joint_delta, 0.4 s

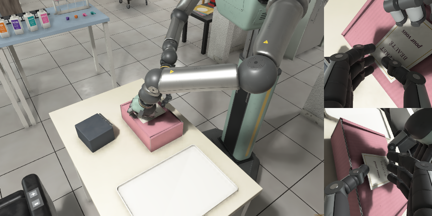R joints 16 31 -62 106 -7 -17 67, 462 96 117, 49 78 -39, 68 -6 73, 31, tips 0 -25 145, 23 24 146, 0 24 147, -23 24 147. L joints 63 43 -83 85 -54 7 89, 557 126 104, 5 -55 -83, -79 49 -36, 11, tips 0 15 145, 23 -13 146, 0 -14 147, -23 -13 147. Torso joints 846. Base. Camera 735 883 805, -26 -71 -66, -94 34 0

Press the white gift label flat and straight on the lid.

R457580514612511476506505t500498500i500502500m500502500r500502500 L493527516582494464543504t500502501i500500500m500500500r500499500 B500500500
